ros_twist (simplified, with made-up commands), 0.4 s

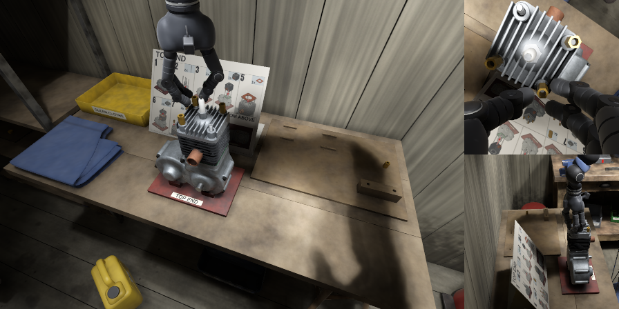R 578 204 303, -1 1 -100, -34 94 1, 16, tips 0 -21 176, 15 20 178, -15 15 177. Base. Camera 133 15 606, 66 14 -74, 21 -98 0

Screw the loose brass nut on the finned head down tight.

twist: {linear: {x: -0.008, y: 0.012, z: 0.000}, angular: {x: 0.02, y: -0.02, z: 1.90}}
gripper: {position: 0.004}
thumb: {thumb_x: 0.000, thumb_y: 0.021, thumb_z: 0.000}
index: {index_x: 0.000, index_y: -0.021, index_z: 0.003}
middle: {middle_x: 0.000, middle_y: -0.022, middle_z: 0.002}
cmd_vel: {linear: {x: 0.000, y: 0.000}, angular: {z: 0.000}}
